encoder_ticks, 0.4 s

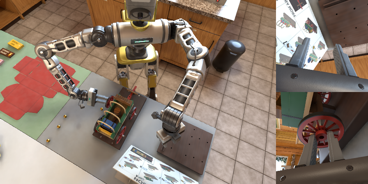R joints 22 84 -79 105 9 52 -89, 284 -239 58, 29 94 -17, 42 -29 -86, 21. L joints 109 0 -118 47 -71 78 -115, 616 56 236, 24 10 -97, -38 92 0, 46. Torso joints 383. Base. Camera 725 -123 953, -47 9 -88, 14 99 2
2299,3008,1149,3241,2156,2643,1034,21,3286,2052,705,2580,1241,2930,736,46,383,0,0,2048

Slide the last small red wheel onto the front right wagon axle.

2306,2995,1155,3246,2150,2624,1045,11,3286,2053,705,2580,1241,2930,736,46,383,0,0,2048
